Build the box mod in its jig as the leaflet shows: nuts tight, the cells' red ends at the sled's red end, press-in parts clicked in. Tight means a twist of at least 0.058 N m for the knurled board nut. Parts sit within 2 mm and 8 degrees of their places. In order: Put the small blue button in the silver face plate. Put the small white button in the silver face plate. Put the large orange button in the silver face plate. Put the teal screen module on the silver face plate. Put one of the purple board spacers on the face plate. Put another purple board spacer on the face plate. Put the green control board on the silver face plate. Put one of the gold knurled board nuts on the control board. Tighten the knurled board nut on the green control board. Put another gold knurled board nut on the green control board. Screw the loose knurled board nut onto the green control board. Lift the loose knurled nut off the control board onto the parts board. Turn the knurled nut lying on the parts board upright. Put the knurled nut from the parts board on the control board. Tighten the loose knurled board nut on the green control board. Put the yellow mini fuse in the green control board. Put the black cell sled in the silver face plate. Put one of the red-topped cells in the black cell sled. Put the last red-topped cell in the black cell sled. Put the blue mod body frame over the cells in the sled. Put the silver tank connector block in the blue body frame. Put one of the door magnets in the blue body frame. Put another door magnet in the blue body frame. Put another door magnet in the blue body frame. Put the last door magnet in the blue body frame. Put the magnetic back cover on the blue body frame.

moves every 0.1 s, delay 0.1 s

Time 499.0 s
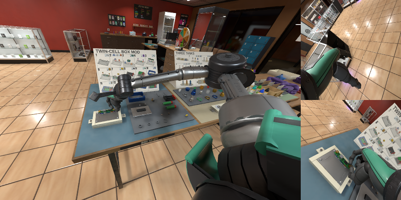C536 R460588347495600504438494578000t514537606i522555608m506544572r490541565l478540558e562521330 L366524246500600499595500470096t515512623i521394624m504394625r487393622l472396602e391525169 E460530

Rt505504497i497496497
hold
Rt503500500i499500500
Rt502499500i499502500
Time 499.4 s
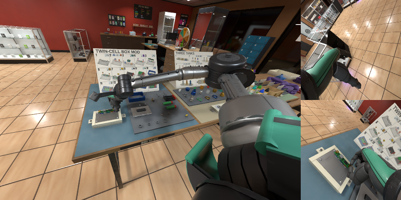C536 R460588347496600503438494578000t517536606i519556608m506544572r490541565l478540558e562521330 L366524246500600499595500470096t515512623i521394624m504394625r487393622l472396602e391525169 E460530

Rt502497500i499505500
Rt500497500i500504500
Rt496498500i504502500
R500499500t492500500i507499500
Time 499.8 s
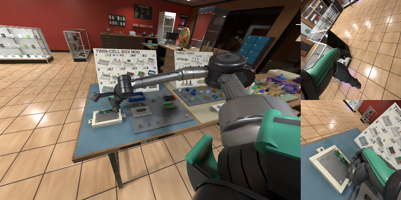C536 R460589347496600503438495578004t518533606i519560608m506544572r490541565l478540558e562521330 L365524246500600499595500470096t515512623i521394624m504394625r487393622l472396602e391525169 E460530

Rt491502500i508497500
Rt494503500i505496500
Rt499504499i501495499
Rt503506499i497494498
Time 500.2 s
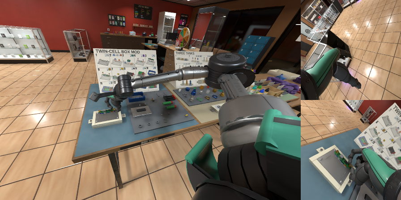C536 R460588347496600503438495578000t509535606i527556608m506544572r490541565l478540558e561521330 L366524246500600499595500470096t515512623i521394624m504394625r487393622l472396602e391525169 E460530

Rt505506499i496493498
Ri497496499
Rt504503499
Rt505503498i497497498
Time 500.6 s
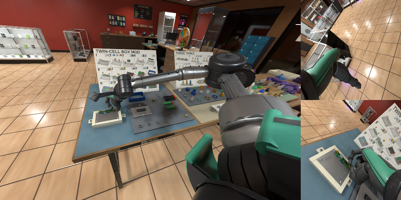C536 R460588347495600504438494578000t511538606i525554608m506544572r490541565l478540558e562521330 L366524246500600499595500470096t515512623i521394624m504394625r487393622l472396602e391525169 E460530

Rt505503498i497497497
Rt505503498i496497498
Rt506504498
Ri497496498
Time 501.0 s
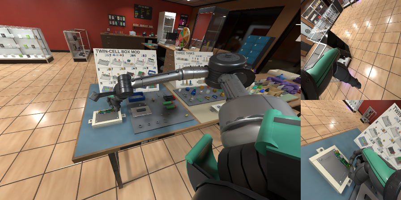C536 R460588347495600504438494578000t513536606i521555608m506544572r490541565l478540558e562521330 L366524246500600499595500470096t515512623i521394624m504394625r487393622l472396602e391525169 E460530

hold
Rt504505497
Rt502499499i500501499
Rt501498499i499504500
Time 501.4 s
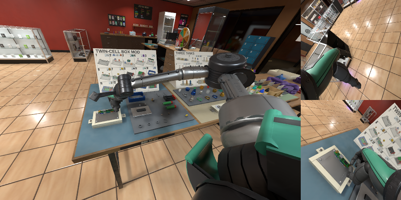C536 R460588347496600504438494578000t518536606i519555608m506544572r490541565l478540558e561521330 L366524246500600499595500470096t515512623i521394624m504394625r487393622l472396602e391525169 E460530

Rt500497500i499505500
Rt497498500i502504500
Rt493499500i506500500
Rt491501500i509497500
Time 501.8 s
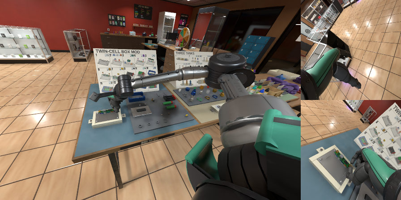C536 R460588347496600503438495578004t515534606i521560608m506544572r490541565l478540558e562521330 L366524246500600499595500470096t515512623i521394624m504394625r487393622l472396602e391525169 E460530

Rt492502500
Rt497503500i503496499
Rt502505499i498494498
Rt505507499i496493498
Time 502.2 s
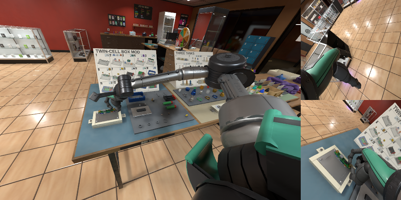C536 R460588347496600503438495578000t509536606i527556607m506544572r490541565l478540558e562521330 L366524246500600499595500470096t515512623i521394624m504394625r487393622l472396602e391525169 E460530

Rt505505499i496495499
hold
Rt504503498
Rt504503498i497496498
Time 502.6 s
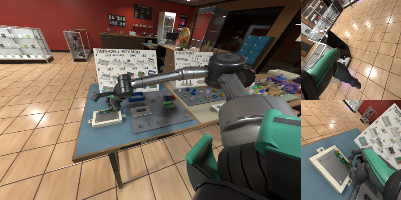C536 R460588347495600504438494578000t511538606i525554608m506544572r490541565l478540558e561521330 L366524246500600499595500470096t515512623i521394624m504394625r487393622l472396602e391525169 E460530

Rt505503498i497497498
Rt505503498i496497498
Rt506504497
hold
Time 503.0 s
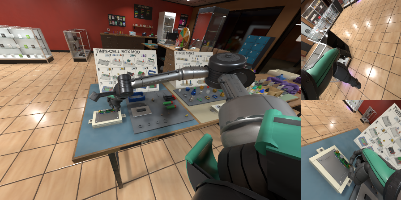C536 R460588347495600504438494578000t515536606i520555608m506544572r490541565l478540558e562521330 L366524246500600499595500470096t515512623i521394624m504394625r487393622l472396602e391525169 E460530

Rt505505498i499496498
Rt503500500i499501500
Rt502499499i499503500
Rt501497499i499505500
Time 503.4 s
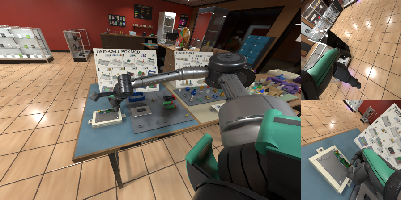C536 R460588347496600503438494578000t518536606i519556608m506544572r490541565l478540558e562521330 L365524246500600499595500470096t515512623i521394624m504394625r487393622l472396602e391525169 E460530

Rt499497500i501504500
Rt495499500i504502500
Rt492501500i508498500
Rt491502500i508496500
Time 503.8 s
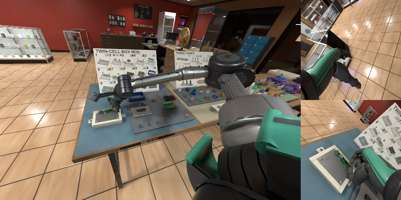C536 R460588347496600503438495578003t514534605i523560608m506544572r490541565l478540558e562521330 L366524246500600499595500470096t515512623i521394624m504394625r487393622l472396602e391525169 E460530

Rt495502500
Rt500504500i500495499
Rt504506499i496494498
Rt504507499i495493498
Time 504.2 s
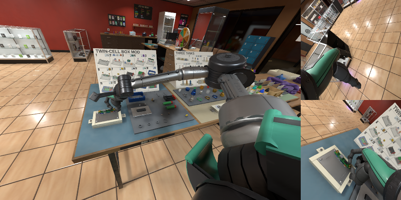C536 R460588347496600503438495578000t510537606i527555607m506544572r490541565l478540558e562521330 L366524246500600499595500470096t515512623i521394624m504394625r487393622l472396602e391525169 E460530

Rt504504499i497496499
hold
Rt505503498i497497498
Rt505503498
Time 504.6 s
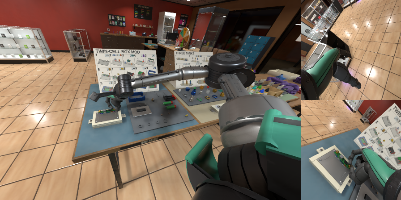C536 R460588347496600504438494578000t511538606i525554608m506544572r490541565l478540558e562521330 L366524246500600499595500470096t515512623i521394624m504394625r487393622l472396602e391525169 E460530

Rt506503497i497497497
Rt506504497i497496497
hold
Rt504504498
